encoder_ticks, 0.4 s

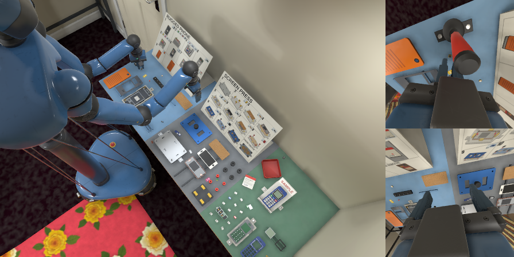R joints 0 26 94 0 -117 0, 604 -215 178, 4 0 -100, 0 -100 0, 94. L joints -2 10 93 0 -102 64, 520 204 42, 0 0 -100, 88 -47 0, 14. Torso joints 748. Base. Camera 147 -804 1407, 25 32 -92, 79 -61 0
2048,2346,3122,2048,716,2049,94,2029,2156,3109,2047,892,2775,14,748,0,0,2048

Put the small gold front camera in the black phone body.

2048,2346,3121,2048,717,2049,94,2028,2156,3103,2047,898,2775,14,748,0,0,2048
